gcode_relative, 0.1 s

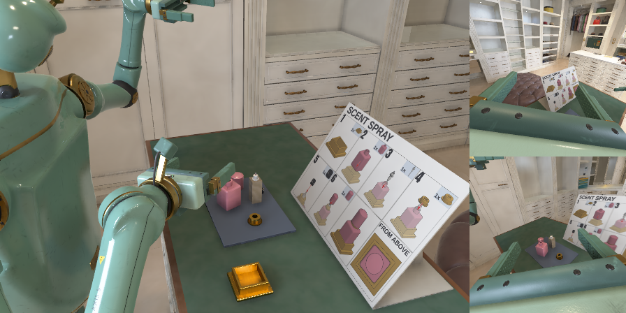R 399 -23 271, 42 90 -13, 91 -40 12, 108. L 382 452 480, 90 -44 -7, -44 -88 -18, 110. Base. Camera 448 -647 639, 2 87 -49, 100 -2 -1

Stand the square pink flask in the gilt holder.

T1 G91 G1 X9.5 Y-12.4 Z-14.5 A-0.5 B0.7 C3.1 S82.3
T2 G91 G1 X2.5 Y-11.3 Z-17.4 A0.8 B2.0 C-1.1 S81.8
